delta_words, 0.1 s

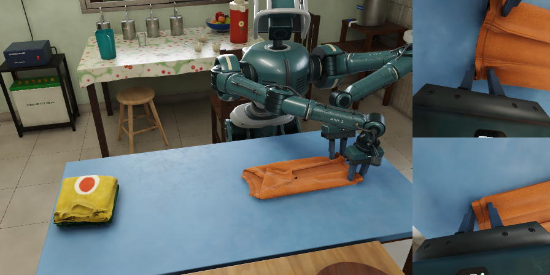R 479 763 973, -7 100 6, -98 -6 -19, 29. L 455 761 1097, 1 96 -27, -98 -4 -19, 29. Base. Camera 1578, -2 52 86, 100 4 0

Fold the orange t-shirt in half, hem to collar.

R left 3 down 3 close 5 L left 3 down 2 near 1 tipaway 1 close 5 B500500500
